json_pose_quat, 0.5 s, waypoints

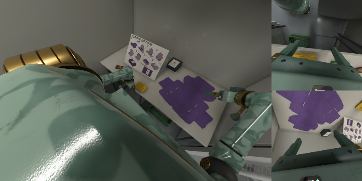R 562 -71 1158, 45 42 -79, -66 75 2, 110. L 306 411 920, 0 0 -100, 0 100 0, 110. Base. Head 48 59. Camera 61 51 1597, 35 39 -85, 74 -67 0
{"right": {"position": [0.562, -0.071, 1.158], "rotation": [0.299, -0.333, 0.886, 0.123], "gripper": 0.110}, "left": {"position": [0.306, 0.411, 0.920], "rotation": [0.000, 0.000, -1.000, 0.000], "gripper": 0.110}, "base": [0.000, 0.000, 0.000], "head": [0.839, 1.023]}

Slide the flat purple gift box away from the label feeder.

{"right": {"position": [0.554, -0.095, 1.142], "rotation": [0.247, -0.318, 0.911, 0.089]}}
